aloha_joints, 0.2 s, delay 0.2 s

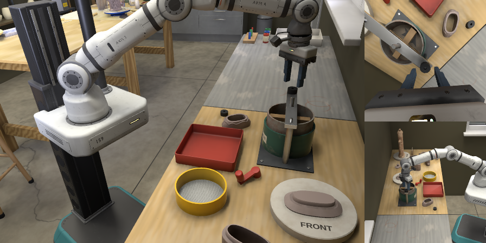R joints -39 53 49 0 78 151, 618 448 196, 1 0 -100, -93 37 0, 47. Torso joints 481. Base. Camera 960 -452 594, -60 62 -51, 75 66 -6
[-0.677, 0.932, 0.847, -0.001, 1.354, 2.631, 0.42, 0.481, 0.000, 0.000, 0.000]

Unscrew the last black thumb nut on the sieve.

[-0.677, 0.937, 0.855, -0.001, 1.341, 2.629, 0.42, 0.481, 0.000, 0.000, 0.000]
